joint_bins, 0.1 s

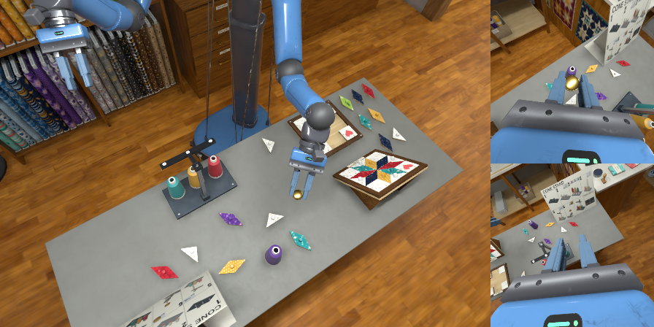R joints -8 64 80 24 -102 162, 757 -37 1462, 55 47 -69, 64 -77 -1, 28. L joints 34 34 88 19 -77 159, 679 531 1205, 74 12 -67, 16 -99 0, 27. Torso joints 840. Base. Camera 1051 524 2005, -43 -19 -88, -42 91 1

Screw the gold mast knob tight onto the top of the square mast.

128 128 128 128 128 128 76 123 124 136 129 124 127 1 128 128 128 128
